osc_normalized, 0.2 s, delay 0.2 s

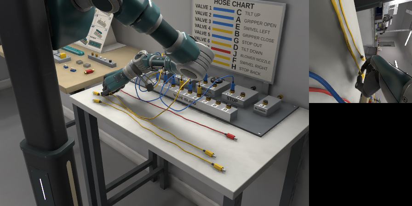R 350 74 13, 29 63 -72, -91 41 -1, 1, tips 18 35 107, 18 58 107, 6 43 65, -10 41 58, -21 40 52. Base. Camera -656 -643 600, 79 39 -46, 43 -90 -2

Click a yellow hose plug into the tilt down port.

[0.039, -0.069, 0.301, -0.204, 0.085, -0.008, 1.00, -0.001, -0.022, 0.016, -0.003, 0.021, 0.016, 0.000, 0.000, 0.000, -0.006, 0.005, -0.005, 0.000, 0.000, 0.000, 0.000, 0.000, 0.000]
